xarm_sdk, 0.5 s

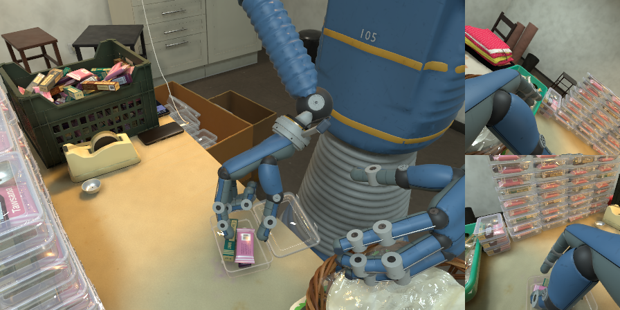R 699 194 99, 35 46 -82, 79 -62 -1, 27, tips 27 38 198, 27 111 200, 11 70 109, -18 65 98. L 603 377 262, 50 -77 -40, -83 -56 4, 154, tips 26 17 196, 37 -167 199, 7 -168 200, -22 -169 194. Camera 1022 617 703, -45 -66 -60, -82 57 0
right.set_servo_cartesian([698.7, 193.7, 99.4, -179.6, -35.2, 51.6])
right.set_gripper_position(149)
right.move_thumb(27.1, 38.0, 198.3)
right.move_index(27.2, 111.2, 199.9)
right.move_middle(11.2, 70.4, 108.5)
right.move_ring(-18.3, 65.2, 98.0)
left.set_servo_cartesian([603.4, 377.2, 261.9, 173.9, -66.1, -50.3])
left.set_gripper_position(850)
left.move_thumb(26.4, 17.3, 196.4)
left.move_index(37.1, -167.0, 198.5)
left.move_middle(7.0, -167.6, 199.6)
left.move_ring(-22.1, -168.6, 193.7)

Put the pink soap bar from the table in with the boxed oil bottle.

right.set_servo_cartesian([654.6, 127.1, 172.9, -179.5, -34.6, 51.6])
right.set_gripper_position(153)
right.move_thumb(27.2, 37.9, 198.3)
right.move_index(27.1, 111.2, 199.9)
right.move_middle(10.9, 70.9, 115.5)
right.move_ring(-18.3, 64.6, 106.4)
left.set_servo_cartesian([603.4, 377.3, 261.8, 174.1, -66.1, -50.4])
